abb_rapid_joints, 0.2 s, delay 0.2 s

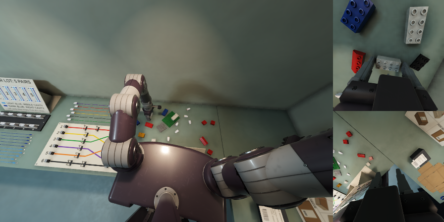R joints 61 -2 12 126 0 43 -31, 192 -426 403, 0 -1 -100, -49 -87 1, 42. L joints 9 68 26 73 1 12 80, 449 250 20, 0 0 -100, 100 0 0, 78. Torso joints 847. Base. Head 12 60. Camera 7 13 926, 49 10 -87, 21 -98 0
T_ROB_R: MoveAbsJ [60.9,-1.7,11.9,126.2,-0.4,43.2,-31.0], vmax, fine, tool0;
T_ROB_R: g_MoveTo 42.4;
T_ROB_L: MoveAbsJ [9.1,68.2,26.4,73.4,0.8,12.1,80.2], vmax, fine, tool0;
T_ROB_L: g_MoveTo 78.0;
Set_torso [847.3];
Set_base [0.0,0.0,0.0];
Set_head [11.9,60.0];

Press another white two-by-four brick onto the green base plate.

T_ROB_L: MoveAbsJ [9.1,68.0,26.5,73.6,0.5,12.2,80.5], vmax, fine, tool0;
T_ROB_L: g_MoveTo 52.5;
Set_base [-0.1,0.0,0.0];
